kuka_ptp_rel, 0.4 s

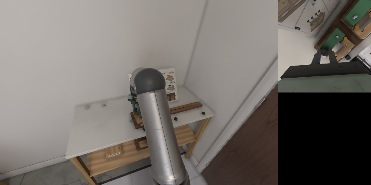R joints -2 35 -9 92 6 53 38, 597 -43 82, 1 0 -100, -73 -68 0, 25. Torso joints 450. Base. Camera 15 123 677, 77 -25 -59, -31 -95 0

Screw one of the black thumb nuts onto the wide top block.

PTP_REL {A1 -8.35, A2 1.56, A3 -11.90, A4 -0.31, A5 8.40, A6 1.54, A7 44.26}
GRIP(14.1)
